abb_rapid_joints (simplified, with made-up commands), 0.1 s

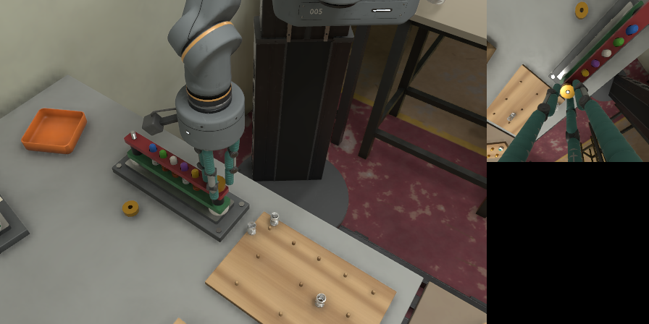R joints 1 41 38 118 -7 28 172, 465 -226 110, 0 0 -100, -65 -76 0, 31. Torso joints 841. Base. Camera 940 -192 737, -64 2 -77, 3 100 0
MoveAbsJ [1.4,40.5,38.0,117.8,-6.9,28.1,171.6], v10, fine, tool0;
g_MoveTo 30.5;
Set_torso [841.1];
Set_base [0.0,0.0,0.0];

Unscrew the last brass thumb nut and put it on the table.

MoveAbsJ [2.2,39.4,37.8,118.0,-6.9,28.0,166.2], v50, fine, tool0;
g_MoveTo 20.8;
Set_base [0.1,0.1,0.0];
